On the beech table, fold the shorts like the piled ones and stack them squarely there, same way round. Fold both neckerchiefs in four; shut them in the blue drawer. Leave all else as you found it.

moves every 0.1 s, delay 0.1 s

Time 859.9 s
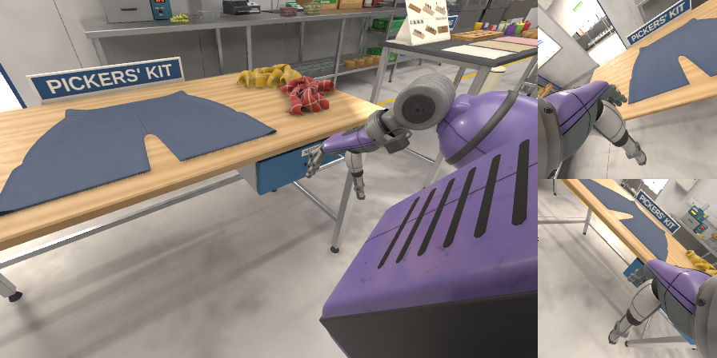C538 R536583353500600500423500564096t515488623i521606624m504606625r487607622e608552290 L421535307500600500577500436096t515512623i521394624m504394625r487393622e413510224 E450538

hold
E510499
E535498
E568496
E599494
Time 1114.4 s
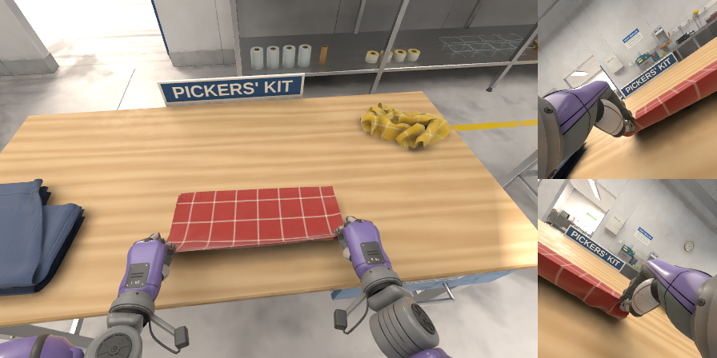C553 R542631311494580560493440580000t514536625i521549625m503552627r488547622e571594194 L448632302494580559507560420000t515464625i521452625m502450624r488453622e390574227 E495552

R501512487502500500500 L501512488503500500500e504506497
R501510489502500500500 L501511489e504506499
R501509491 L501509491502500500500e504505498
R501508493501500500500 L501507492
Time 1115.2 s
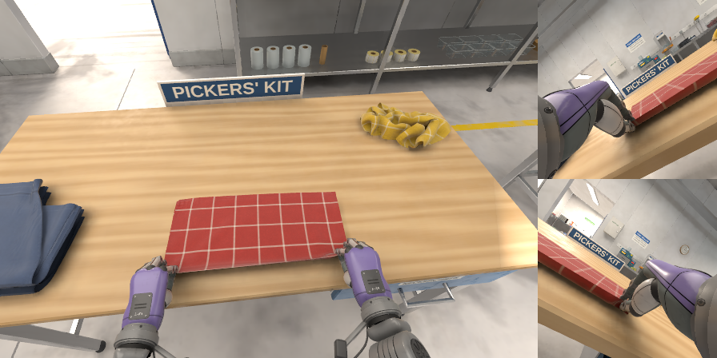C553 R543638304494577564492436576000t514537625i521549625m503552627r488547622e555592186 L448639294494577563507564423000t515464625i521452625m502450624r488453622e393577224 E495552

hold
L500500500
hold
hold
hold
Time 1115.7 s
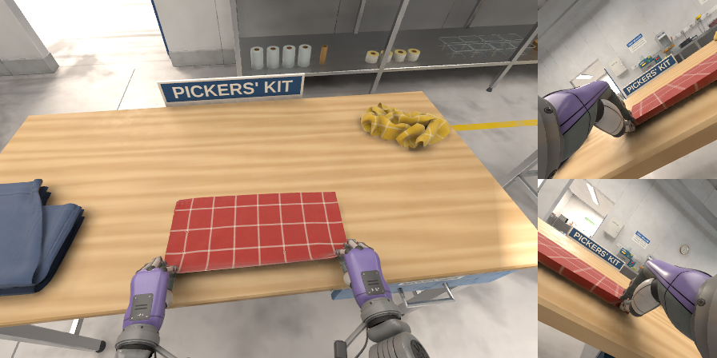C553 R543638303494577564493436576000t514537625i521549625m503552627r488547622e554591185 L448639294493577564508564424000t515464625i521452625m502450624r488453622e393578224 E495552

hold
Rt506539480i497477488m502485492 Lt506460479i497522488m503510495r500499500
Rt504526489i499489495m502494495r499506500 Lt504473488i499510495m502503497r499493500
Rt502504497i500506499m500507498r500513500 Lt501495497i500491501m502491500r499482502
Rt500491500i499516500m498514499r500516501 Lt500508499i500483501m502487500r500482500
Rt500488500i499516499m499514499r501510500 Lt499511500i499484500m501486501
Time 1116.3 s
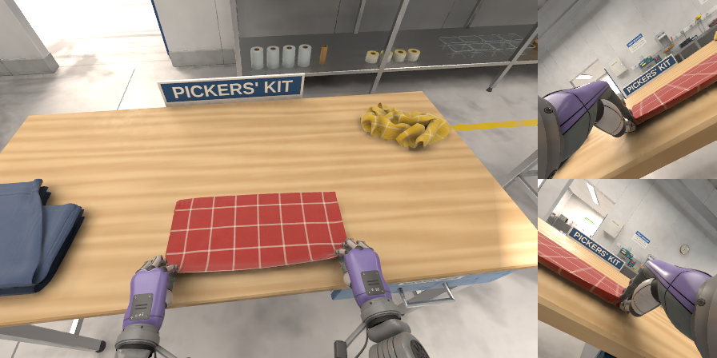C553 R543639303494577564493436577000t515538624i523551626m505554626r487553622e554591185 L448639294493577564507564424000t515463624i522449625m503446624r487446622e393578224 E495552

Ri499513500r500508499 Lt499513501i499487499m501491501
Rt500496500i500505500m500503500 Lt500505501i499495500
Ri500501500r500503500 Li500499500m501500500r500499500
Rm500499500 Lm500501500
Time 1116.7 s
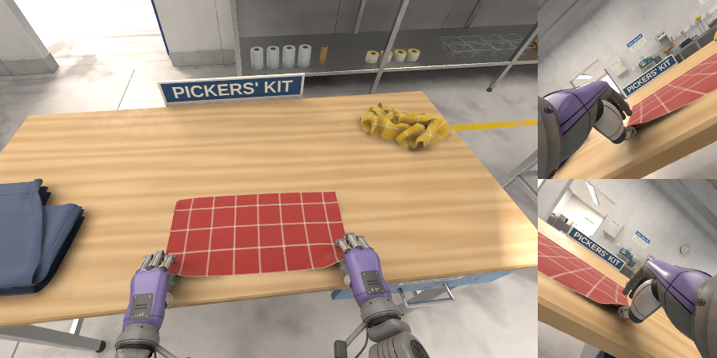C553 R543639303494577564493436577026t515527624i521567625m504568625r487566621e554592185 L448639294493577564507564424024t515472624i521433625m504433625r488434622e393578224 E495552

Ri500499500m500499500
hold
Lt501502500
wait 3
Lt501503500
hold
hold
Lt500503501
R501499498 L500499498
R502495491 L500496491
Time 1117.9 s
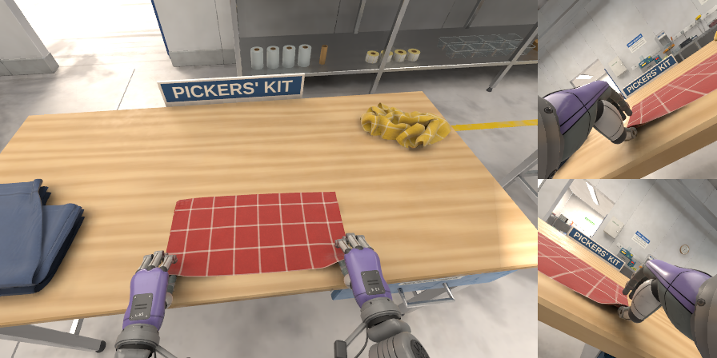C553 R543638303494577564493436576024t515527624i521566625m504566625r488567622e554592185 L448639294493577564507564424024t515473624i521433625m504434625r488433622e393578224 E495552

R503492484 L499493484t500502501
R504490481 L499491480t500499500
R504492483 L500492482
R502495491 L500495490
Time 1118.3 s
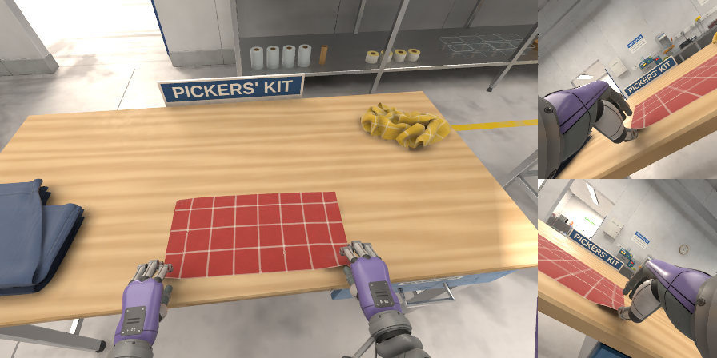C553 R544635297494577564493436577024t515527624i521566625m504566625r488567622e554587180 L448636288493577564508564424026t515474625i521433625m504434625r488433622e392576222 E495552

Lt500499500
hold
hold
R500497500499498500500t500495500i500505500m500505500r500505500 L500496501498502501500t500503500i500496500m500496500r500496500
